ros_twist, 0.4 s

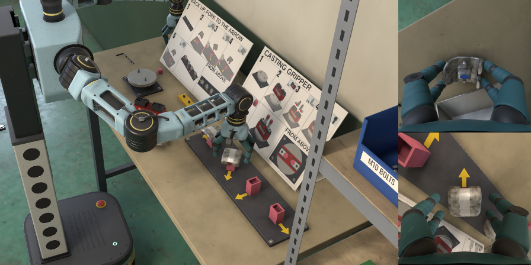R 489 -454 956, 0 1 -100, -79 61 1, 84, tips 19 -50 131, 19 50 131, -19 49 131, -19 -49 131. L 585 326 907, 0 0 -100, 96 -28 0, 63, tips 19 39 131, 19 -40 131, -19 -40 131, -19 39 131. Base. Camera -111 -1570 2116, 30 70 -65, 93 -37 3

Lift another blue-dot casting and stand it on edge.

right_twist: {linear: {x: -0.002, y: 0.001, z: 0.013}, angular: {x: 0.00, y: 0.00, z: 0.00}}
right_gripper: {position: 0.083}
right_thumb: {thumb_x: -0.002, thumb_y: 0.003, thumb_z: 0.001}
right_index: {index_x: 0.000, index_y: 0.000, index_z: 0.000}
right_middle: {middle_x: 0.000, middle_y: 0.000, middle_z: 0.000}
right_ring: {ring_x: 0.000, ring_y: 0.000, ring_z: 0.000}
left_twist: {linear: {x: -0.002, y: 0.001, z: 0.034}, angular: {x: 0.00, y: 0.00, z: 0.00}}
left_gripper: {position: 0.046}
left_thumb: {thumb_x: 0.000, thumb_y: -0.032, thumb_z: -0.010}
left_index: {index_x: 0.000, index_y: 0.047, index_z: -0.018}
left_middle: {middle_x: 0.000, middle_y: 0.046, middle_z: -0.018}
left_ring: {ring_x: 0.000, ring_y: -0.045, ring_z: -0.020}
cmd_vel: {linear: {x: 0.000, y: 0.000}, angular: {z: 0.000}}
